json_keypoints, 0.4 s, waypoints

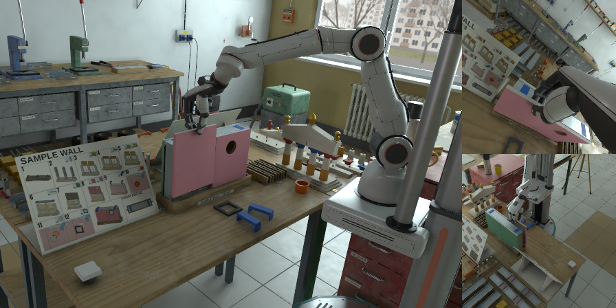R 656 308 315, -1 -1 -100, 99 -11 -1, 7, tips 21 52 176, 34 80 178, 10 81 178, -14 60 80, -31 60 72. Base. Camera -251 1315 759, 55 -75 -36, -78 -62 9
{"arm": {"points": [657.3, 308.9, 434.8, 642.4, 309.0, 315.0, 669.0, 306.1, 314.7], "thumb": [21.3, 52.1, 176.1], "index": [34.3, 79.6, 178.0], "middle": [9.8, 80.6, 177.7], "ring": [-14.1, 60.0, 79.7], "little": [-31.3, 59.6, 72.5]}, "base": [0.0, 0.0, 0.000]}

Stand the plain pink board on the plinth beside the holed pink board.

{"arm": {"points": [657.1, 307.6, 435.8, 647.0, 308.1, 315.8, 666.8, 305.8, 315.8], "thumb": [24.1, 74.7, 167.8], "index": [31.4, 67.1, 173.3], "middle": [8.6, 69.4, 172.4], "ring": [-14.3, 60.3, 79.3], "little": [-30.5, 59.1, 72.8]}, "base": [-0.2, 0.7, 0.000]}
